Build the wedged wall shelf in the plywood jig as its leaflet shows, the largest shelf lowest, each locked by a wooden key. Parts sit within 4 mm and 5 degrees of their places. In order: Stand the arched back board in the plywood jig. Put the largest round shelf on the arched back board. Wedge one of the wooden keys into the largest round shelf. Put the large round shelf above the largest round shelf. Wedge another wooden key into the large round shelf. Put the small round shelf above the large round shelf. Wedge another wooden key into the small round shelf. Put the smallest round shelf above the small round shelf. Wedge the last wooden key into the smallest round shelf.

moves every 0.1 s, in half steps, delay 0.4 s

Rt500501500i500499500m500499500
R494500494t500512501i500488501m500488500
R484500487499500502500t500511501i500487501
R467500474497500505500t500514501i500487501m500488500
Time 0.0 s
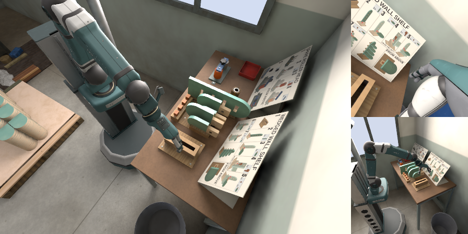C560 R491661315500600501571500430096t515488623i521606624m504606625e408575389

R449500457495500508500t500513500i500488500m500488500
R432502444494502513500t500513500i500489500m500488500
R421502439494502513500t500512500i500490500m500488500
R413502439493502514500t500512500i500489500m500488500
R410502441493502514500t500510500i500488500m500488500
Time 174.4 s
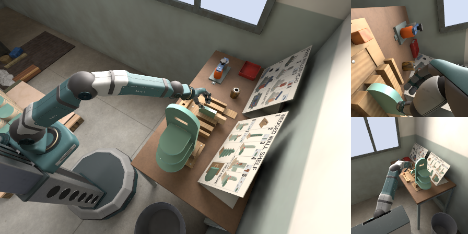C560 R537700378548582469561494579025t515527624i521567625m505567625e419620345

R515524491
R508512495
hold
hold
hold
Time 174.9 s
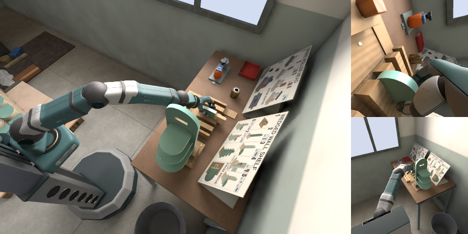C560 R543711374548582468563494578025t515527624i521567625m505567625e425632345

Rt500507500i500493500m500493500
Rt501512500i501490500m500491500
Ri501490500
Rt501512500i500492500m499492500
Rt501519497i499490499m499489498
Rt502526493m500486496
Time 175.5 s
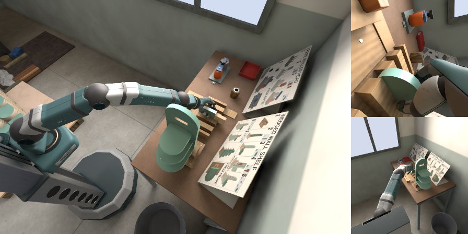C560 R544711373548582468563494578016t515531625i521562625m505563625e425632345

Rt503531489i499488497m501486495
Rt502529490i499486496
Rt501527491
hold
hold
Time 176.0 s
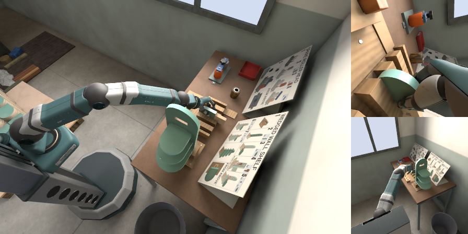C560 R543711374548582468563494578013t515533627i521560627m503562628e425632345

R503488499
R504472501
R502448501
R493432503500498500500
R476422511496494499500
R462420518490488501500
R453426522482480502500
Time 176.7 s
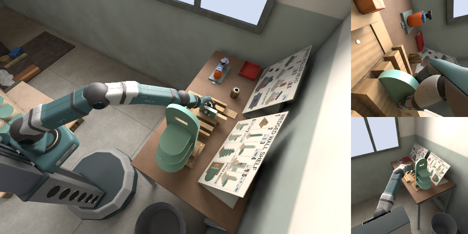C560 R544707374548582468563494578013t514533627i521559628m504562628e424630344

R451436520476476504500
R449442519472472503500
R450442518472472503500
R450442518473472504500
R450444518473470504500
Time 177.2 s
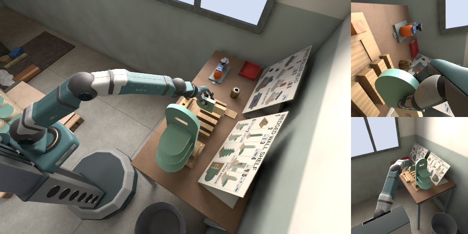C560 R536688378551579465554502584013t515533627i521559628m504561628e415614345

R450444518473470504500
R449442517475470502500
R450442518475468502500
R451444516475468502500
R451444516476468504500
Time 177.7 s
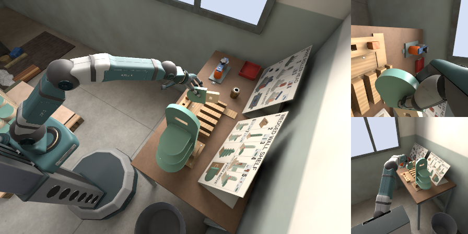C560 R525675382558572462533522592013t515533627i521559628m504561628e407604346

R451446513476468504500
R450448508477468502500
R448452502477468499500
R445460493478468497500
R444468483479468496500
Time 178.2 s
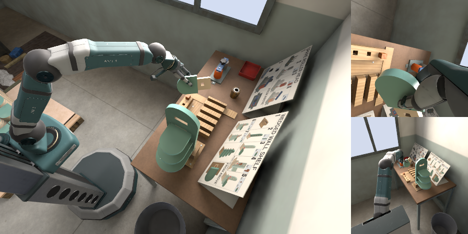C560 R511658387569564465504545589013t515533627i521559628m504561628e396593345

R442476472478468493500
R439484462479468491500
R437490454479470489500
R436492449479470489500
R438494445479470489500
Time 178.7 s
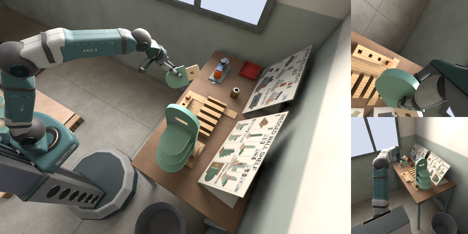C560 R497647386579555474481562576013t515533627i521559628m504561628e383584340

R436494444477470487500
R436494444477470487500
R434492443477472487500
R434492443477472487500
R439494444476474489500
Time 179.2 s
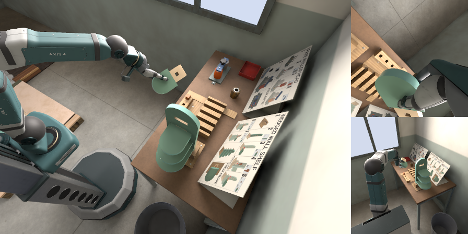C560 R481645374590542489470578555013t515533627i521559628m504561628e363576330

R453494455481480492500
R469496470487488494500
R485498483494494498500
hold
hold
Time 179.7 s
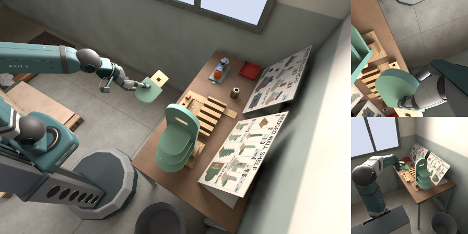C560 R464643361595531506469590530013t515533627i521559628m504561628e343574322

hold
hold
hold
B496500500
B483500500
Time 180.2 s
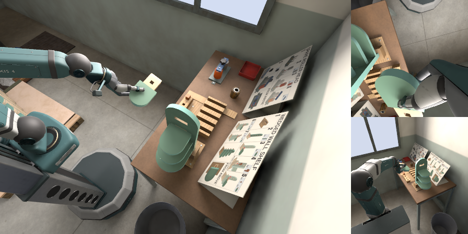C560 R461642358595530508469592525013t515533627i521559628m504561628e340574321

B467500500
R497496493501500498500 B455500500
R498498496 B450500500
B454500500
B465500500
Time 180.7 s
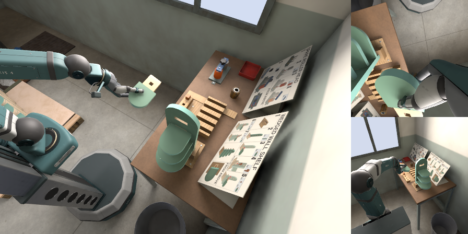C560 R458642353595530508469592524013t515533627i521559628m504561628e337574315

R501500503 B482500500
hold
hold
hold
hold
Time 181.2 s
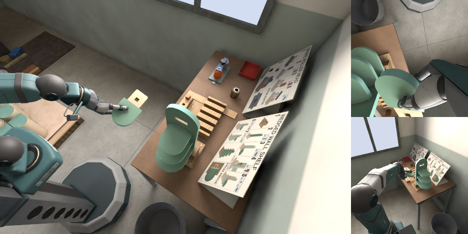C560 R447642335595529508470592525013t515533627i521559628m504561628e327574298

hold
hold
R507500490499500494500
R515502477498500489500
R529506459493498481500
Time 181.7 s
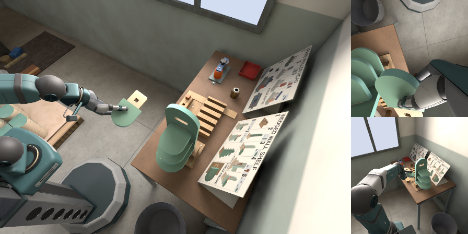C560 R447642336595529508469592525013t515533627i521559628m504561628e327574298

R542508444490498475500
R554508432488500471500
R559510428486502470500
R564514432488504475500
R568516437491508485500
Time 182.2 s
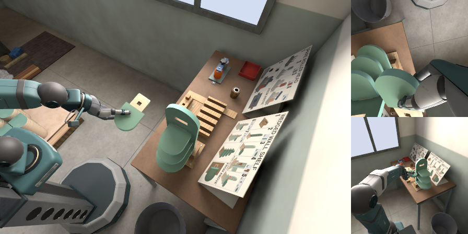C560 R453643329598518509481596521013t515533627i521559628m504561628e327574299

R573516443494510491500
R574516448498510496500
R569516457499510497500
R561514466501508498500
R541510481
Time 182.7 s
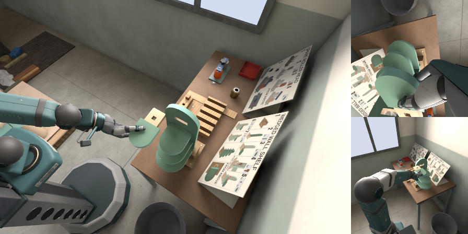C560 R470645313600501504499599512013t515533627i521559628m503561628e341574302

R524504496
R511500505
R507498507500498500500
hold
hold
